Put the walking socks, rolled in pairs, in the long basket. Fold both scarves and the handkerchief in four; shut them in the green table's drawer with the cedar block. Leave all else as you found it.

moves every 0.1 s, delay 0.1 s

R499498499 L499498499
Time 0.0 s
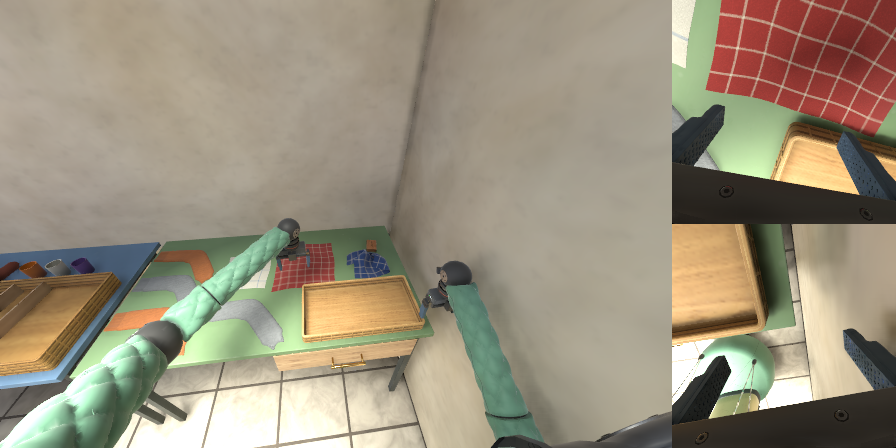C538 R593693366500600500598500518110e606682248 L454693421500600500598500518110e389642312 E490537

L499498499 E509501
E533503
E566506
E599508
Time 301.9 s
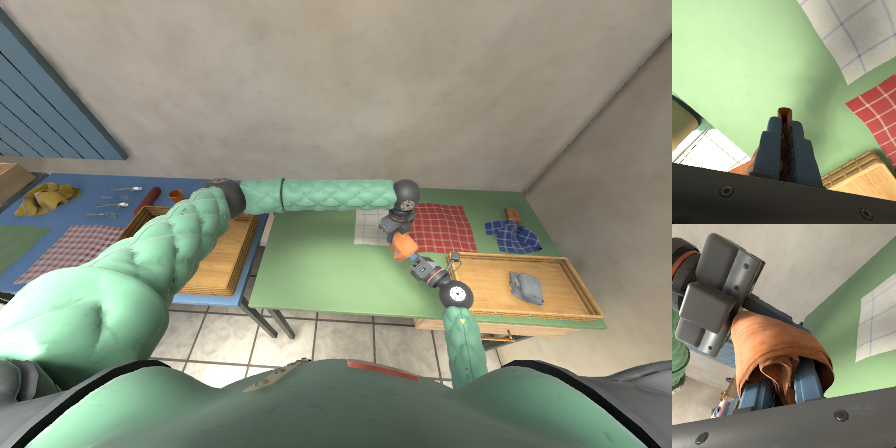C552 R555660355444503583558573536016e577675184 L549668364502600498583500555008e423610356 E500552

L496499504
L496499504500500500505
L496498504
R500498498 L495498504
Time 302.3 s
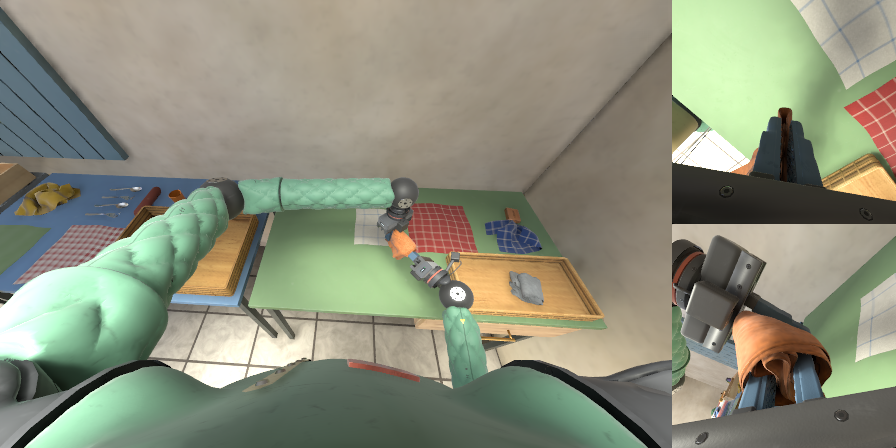C552 R555660355444503583558573536016e577675184 L548668366502600498583500555008e421610356 E500552

L495499504e498496502
L496499504
L496499504
L495499504
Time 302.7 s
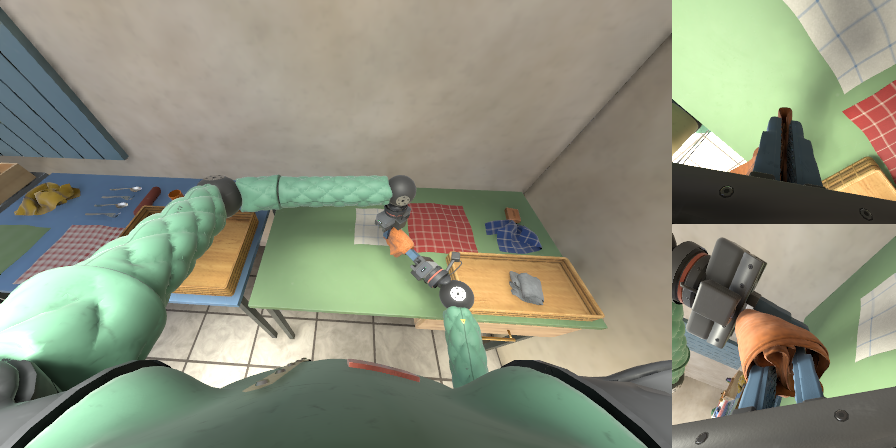C552 R555660354444503583558573536016e577675184 L546668368502600498583500555007e420608357 E500552

L495499504
L496498504
L496498504
L496499504
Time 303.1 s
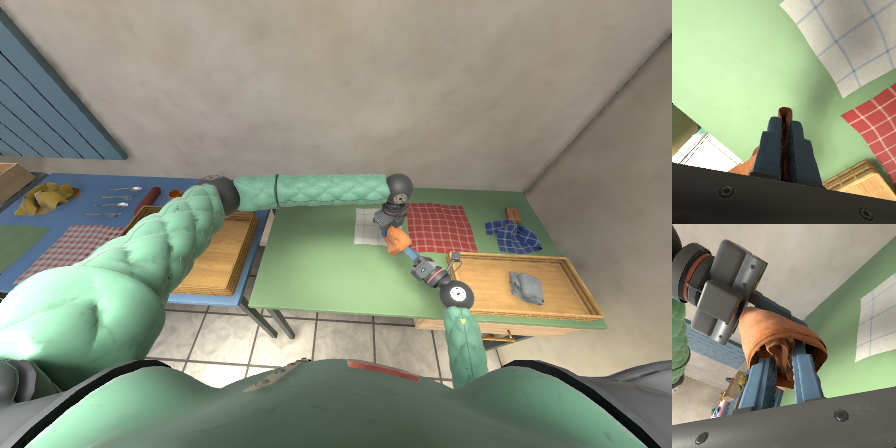C552 R555660354444503583558573536016e577675184 L545668370502600498583500555007e419608357 E500552

L496499504
L496499504
L495499504
L496499503
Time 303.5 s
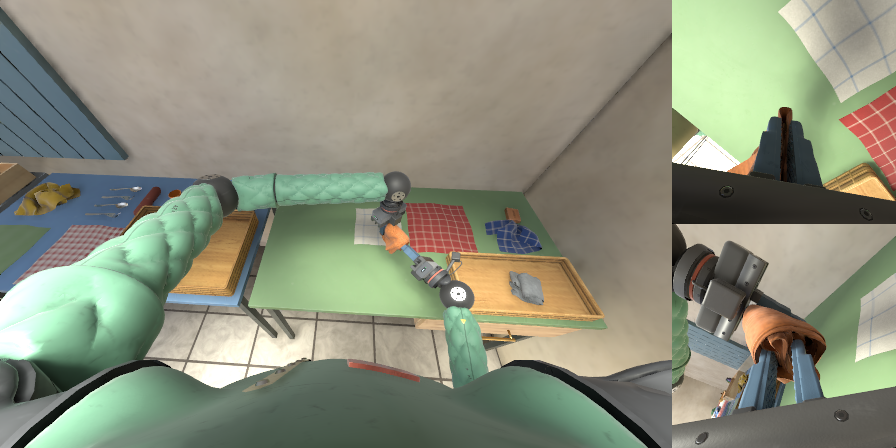C552 R555660354444503583558573536016e577675184 L543668372501600498583500555007e418608357 E500552

L496498504
L496498504500500500505
L496499503
L497499502
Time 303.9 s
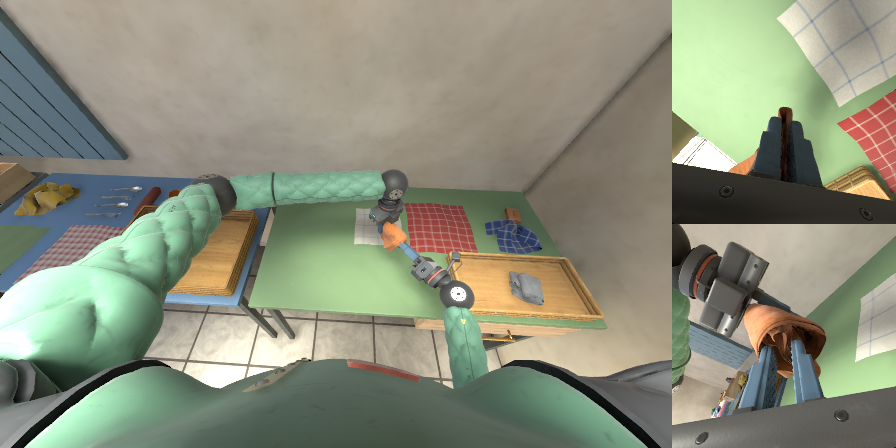C552 R555660354444503583558573536016e577675183 L542668374501600498583500555007e417607357 E500552

hold
hold
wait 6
R500499496 L498499500
R502498494500500500503 L497499501
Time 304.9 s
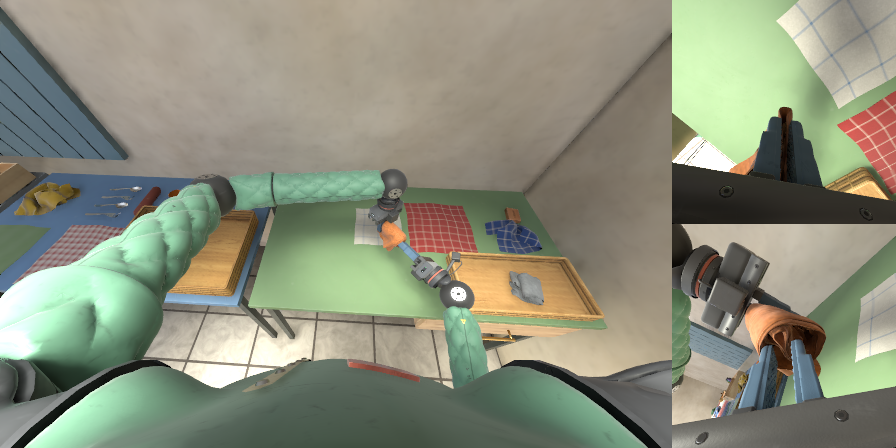C552 R555660354444503583558573536016e577675183 L542668375501600498583500555007e417607357 E500552

R505498491 L496498502
R506498489 L496498503
R507498487 L496498504
R506499488 L496499504
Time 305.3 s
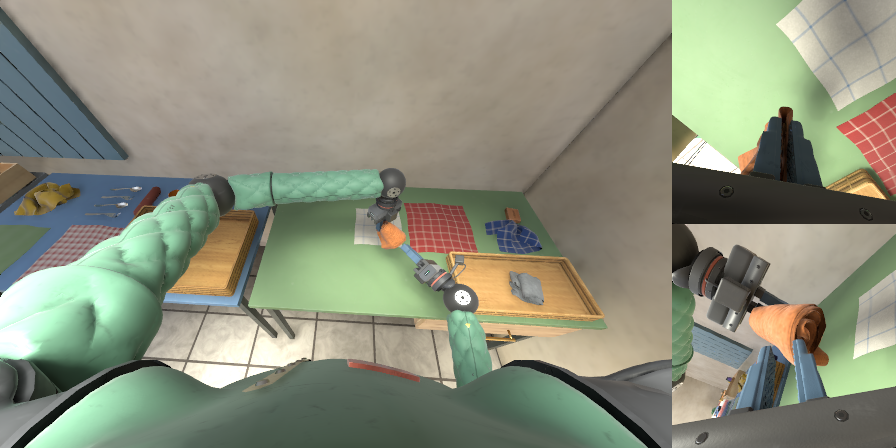C552 R557660351444503583558573536019e578673180 L541668376501600498583500555007e416607357 E500552

R505499490 L496499503
R503498493 L497499502
R501498496
hold
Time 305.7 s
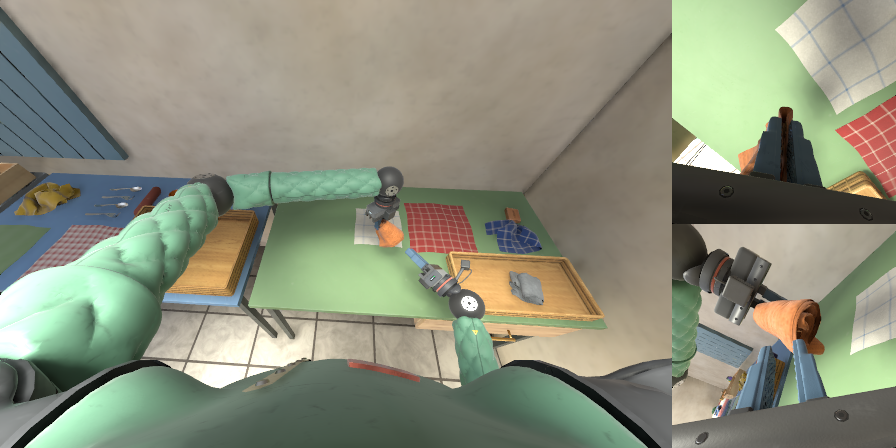C552 R560660347444503583558573536019e579671176 L540668378501600498583500555007e415607357 E500552

hold
hold
hold
hold
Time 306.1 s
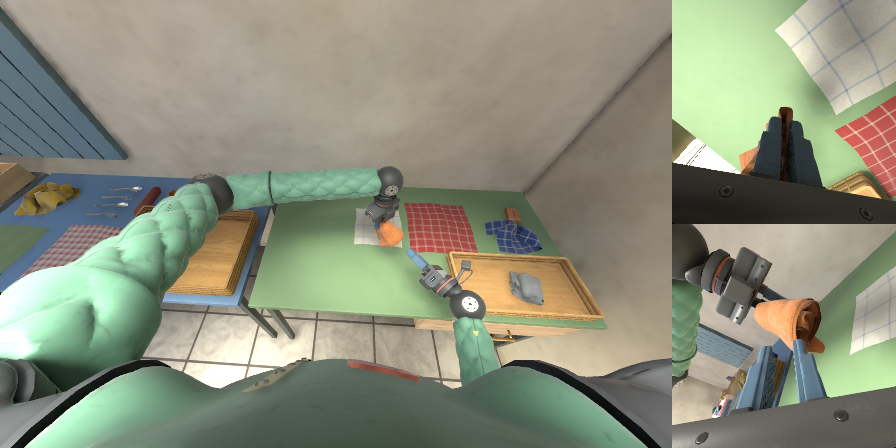C552 R560660347444503583558573536019e579671176 L540668378501600498583500555007e415607357 E500552

R499498499501500500500
R500497501
R501494503502501500500e504503508
R503491506504502500500e508503509
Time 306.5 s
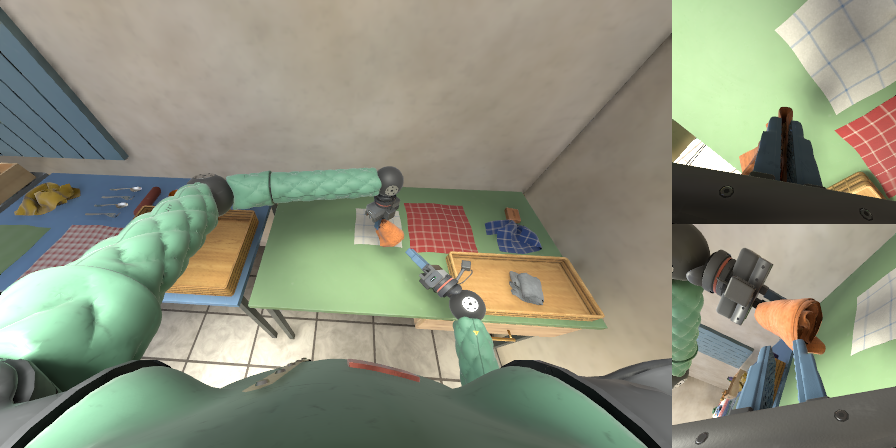C552 R560659348444502583558573537019e580671177 L540668378501600498583500555007e415607357 E500552

R505488509506503501500e511503512
R507485512507503502500e513504514
R509482514508504502500e515504517
R511481516508506502500e517505518
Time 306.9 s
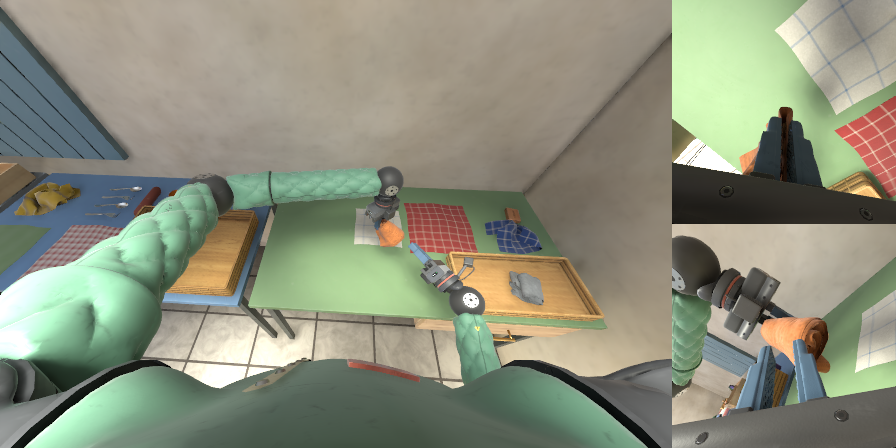C552 R563654352448494585558570541019e585672181 L540668378501600498583500555007e415607357 E500552

R513479519508507502500e520504520
R516478521509508503500e523504523
R520478523508509503500e525503524
R523481524507511503500e526503526
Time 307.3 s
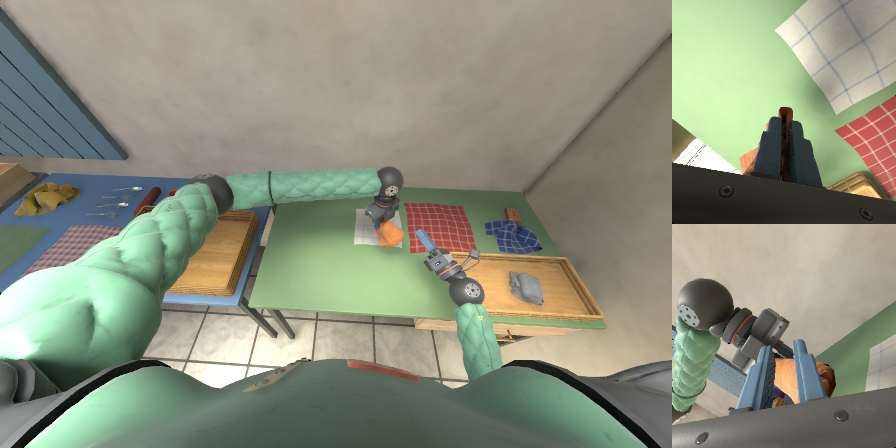C552 R569646361458481589560568543019e594673188 L540668378501600498583500555007e415607356 E500552

R525482525505512502500e528502527
R528485527503513502500e530500529
R530488529501514502500e532498531
R532493530499515501500e533497533
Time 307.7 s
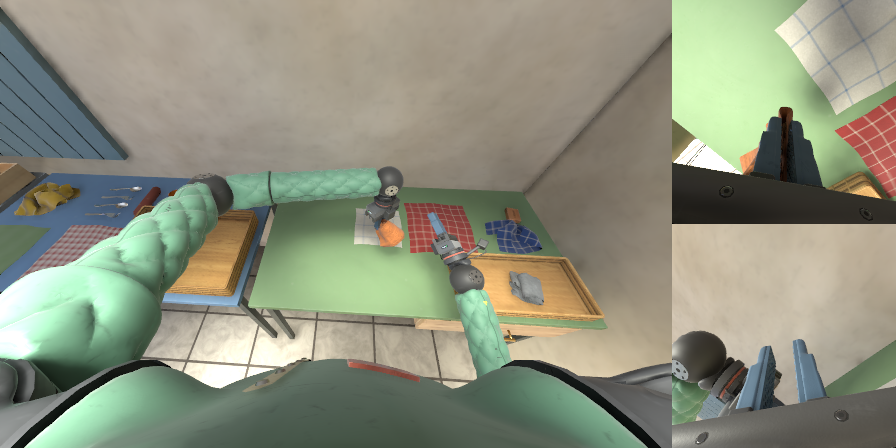C552 R581639373474475593565567536019e605673198 L539668378501600498583500555007e415607356 E500552

R533498530495515500500e534496534
R532503530492514500500
R533508530489513499500e535491535
R532513528486512497500e537488535
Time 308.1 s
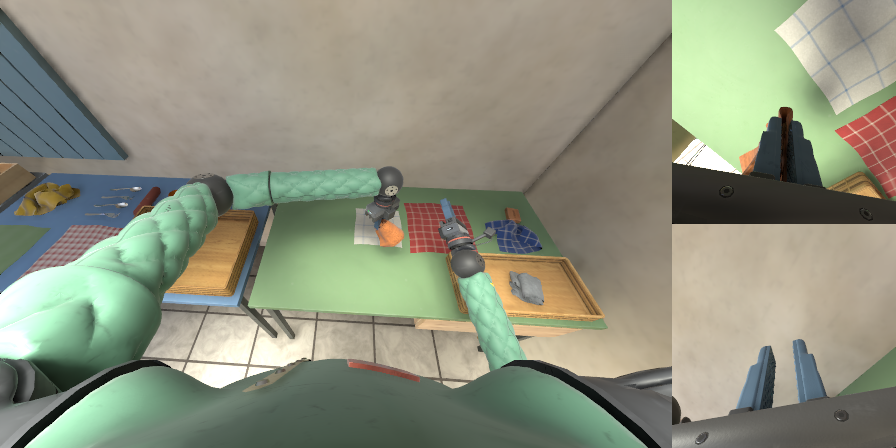C552 R595640387495482598570569516019e619670211 L539668378501600498583500555007e414607356 E500552

R530518526482511496500e537486536
R527522523480509495500e535485535
R524525519477507494500e535483535
R522526514475505493500e534481534
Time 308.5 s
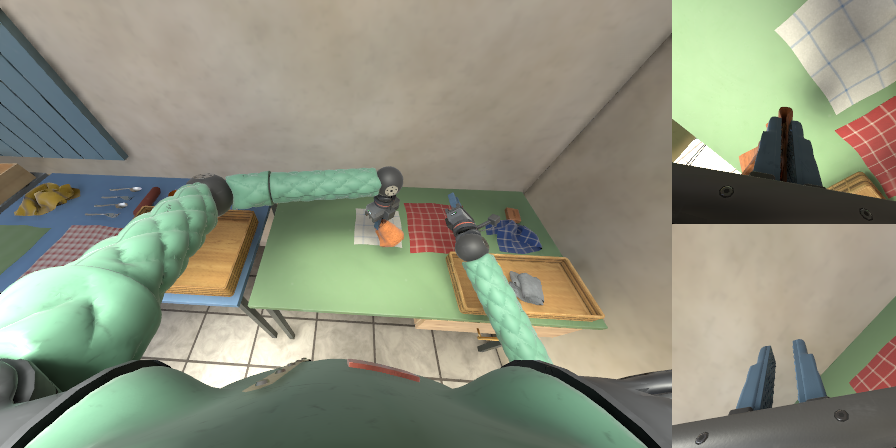C552 R608649398509509599575565487019e633664223 L539668377501600498583500555007e414607356 E500552

R520528510473502492500e534478534
R518527505472499492500e533477533
R515526498472497492500e530477531
R513523493472495492500e529476530
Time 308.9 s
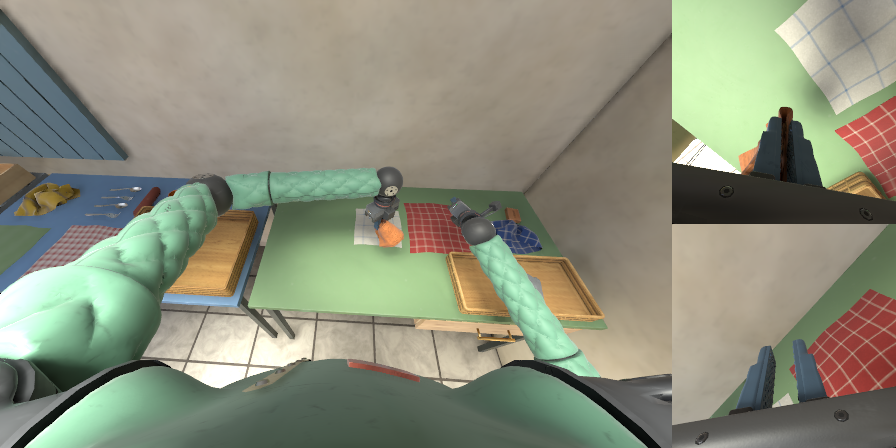C552 R617661402514545588581546464019e646655234 L539668377501600498583500555007e414607356 E500552

R512520489471493493500e527475529
R511517485472491494500e525475527
R509513481473489494500e523475525
R508508478474488495500e521476523
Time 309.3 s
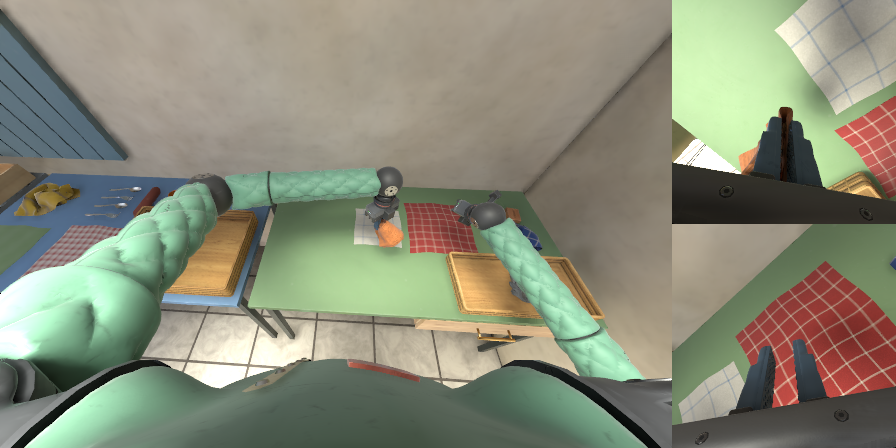C552 R622671397512575565589521460019e657644243 L539668377501600498583500555007e414607356 E500552

R509504476475487496500e518477522
R508501475476487498500e516479520
R507497475479488499500e514480518
R506494476481488499500e512482516
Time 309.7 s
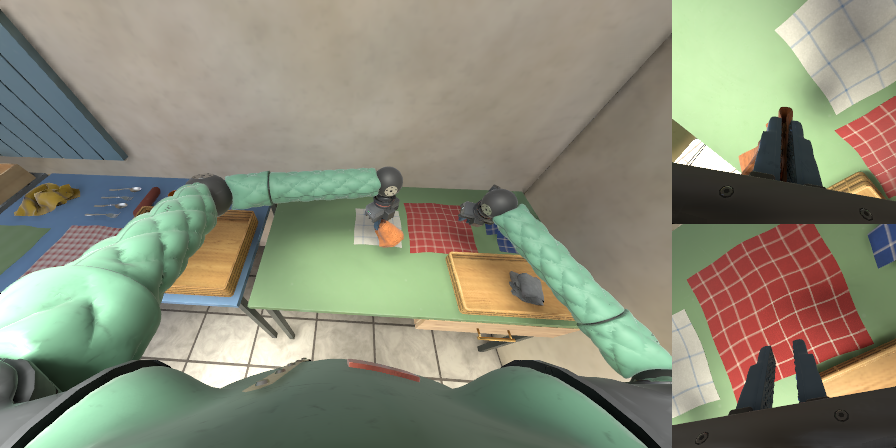C552 R626673387506593537596504474019e665634248 L539668377501600498583500555007e413607355 E500552

R506492477482488500500e509484516
R506491480484490501500
R505491482487491501500
R504491484489492501500
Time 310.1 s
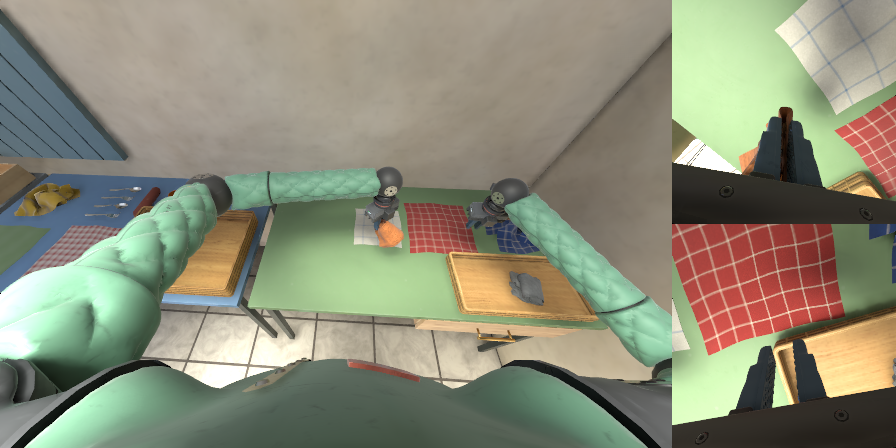C552 R628671379503599515599499488019e669628251 L539668377501600498583500555007e413607355 E500552

R503492486491493501500
R502493490494495501500
R501495493496497501500
R500496495
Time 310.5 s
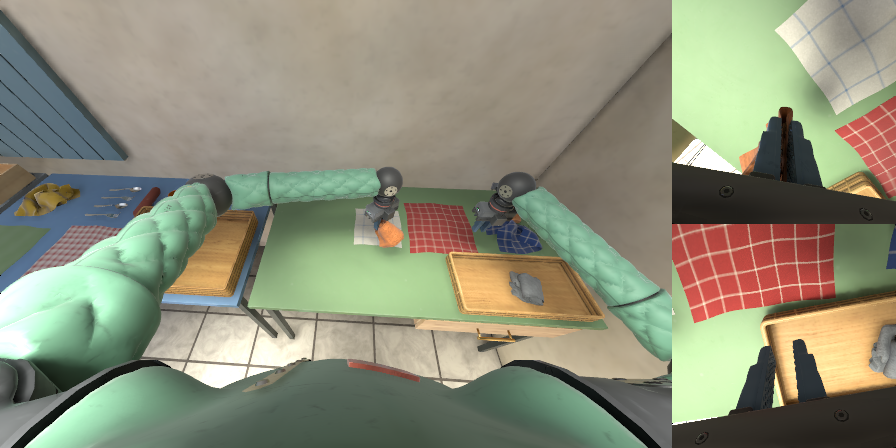C552 R630668373500600502600500499019e673623253 L539669377501600498583500555007e413607355 E500552

R500497497499499500500
hold
hold
hold
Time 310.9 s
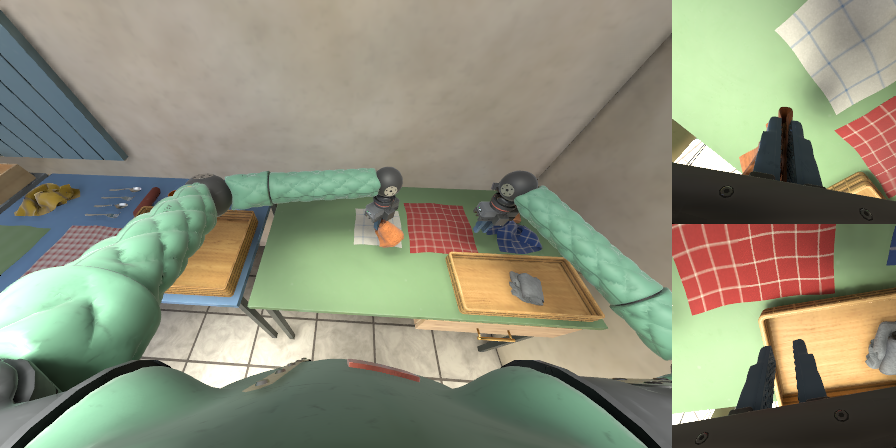C552 R630668372500600500600500501019e673622253 L539669377501600498583500555007e413607355 E500552

B500499500
B501494500
R499498499 B503487500
B504480500
B505474500
